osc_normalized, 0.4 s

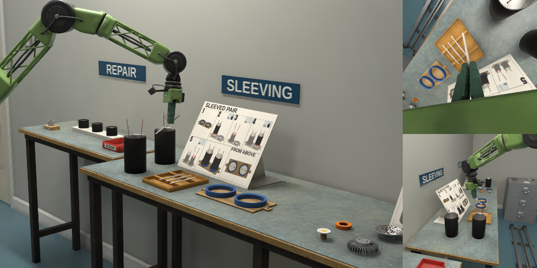R 927 -88 206, -7 -17 -98, -22 96 -15, 4. Base. Camera 835 -2251 627, 10 97 -21, 100 -10 1

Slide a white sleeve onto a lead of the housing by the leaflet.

[0.009, 0.126, 0.392, 0.077, -0.409, -0.224, 1.00, 0.000, 0.000, 0.000]
